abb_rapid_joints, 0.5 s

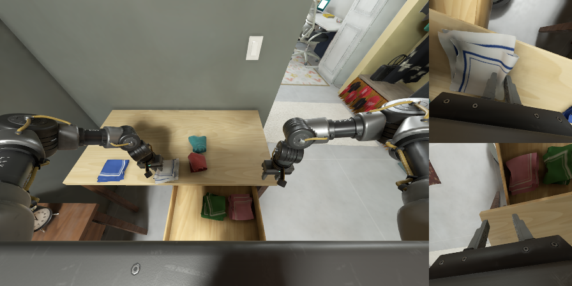R joints 84 39 -113 119 -68 -17 -12, 408 -259 882, 0 0 -100, 0 100 0, 50. L joints 78 40 -120 93 -47 -13 -35, 495 308 794, 9 -6 -99, -7 100 -7, 18. Torso joints 815. Base. Head 0 52. Camera 125 -1 1504, 61 0 -79, 0 -100 0
T_ROB_R: MoveAbsJ [84.1,38.6,-113.2,119.1,-68.0,-17.0,-12.0], vmax, fine, tool0;
T_ROB_R: g_MoveTo 50.3;
T_ROB_L: MoveAbsJ [77.7,39.9,-119.7,93.3,-46.7,-13.4,-34.8], vmax, fine, tool0;
T_ROB_L: g_MoveTo 17.5;
Set_torso [814.8];
Set_base [0.0,0.0,0.0];
Set_head [0.0,52.1];

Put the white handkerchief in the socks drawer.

T_ROB_R: MoveAbsJ [84.1,38.6,-113.2,119.0,-68.1,-16.9,-12.0], vmax, fine, tool0;
T_ROB_L: MoveAbsJ [77.4,38.7,-119.4,93.2,-47.1,-13.9,-33.8], vmax, fine, tool0;
T_ROB_L: g_MoveTo 6.2;
